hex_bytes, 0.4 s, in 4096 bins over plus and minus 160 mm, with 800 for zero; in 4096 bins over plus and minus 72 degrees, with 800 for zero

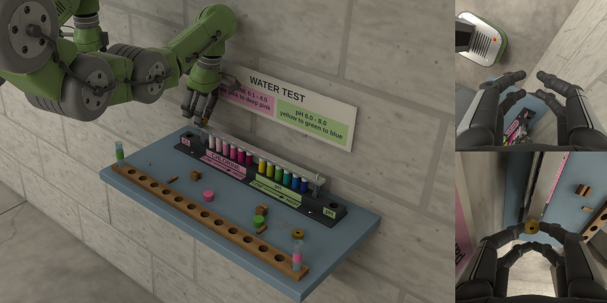R -71 671 1210, -19 98 8, -42 0 -91, 18, tips 18 -15 147, 18 19 147, -18 7 143, -18 -4 143. L -335 614 1286, 0 100 0, 20 0 98, 16, tips 18 16 146, 18 -16 147, -18 -16 147, -18 16 147. Base. Camera 770, 0 54 84, 100 -1 0

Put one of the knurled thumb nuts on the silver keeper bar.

85076880D89F8C5D35F9980080080080080E80D80080D80D8007F380D800800800800800800DED800800800800800800800800800800800800800800800
